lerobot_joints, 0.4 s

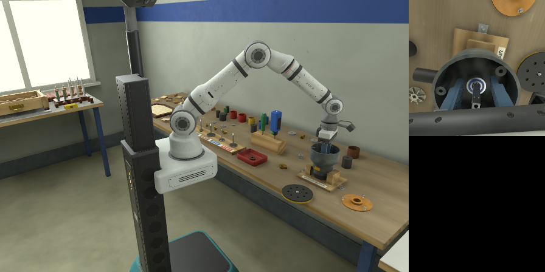R joints 34 43 87 0 50 33, 567 -338 889, 0 0 -100, -92 -39 0, 44. Torso joints 485. Base. Camera -442 -1105 1484, 44 81 -39, 87 -49 -4
{"j1.pos": 33.7, "j2.pos": 43.2, "j3.pos": 86.7, "j4.pos": 0.0, "j5.pos": 50.2, "j6.pos": 33.1, "grip.pos": 40, "t1.pos": 485.0, "forward.pos": 0.0, "left.pos": 0.0, "turn_left.pos": 0.0}

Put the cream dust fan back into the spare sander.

{"j1.pos": 33.7, "j2.pos": 41.8, "j3.pos": 86.4, "j4.pos": 0.0, "j5.pos": 51.8, "j6.pos": 33.1, "grip.pos": 40, "t1.pos": 485.2, "forward.pos": 0.0, "left.pos": 0.0, "turn_left.pos": 0.0}
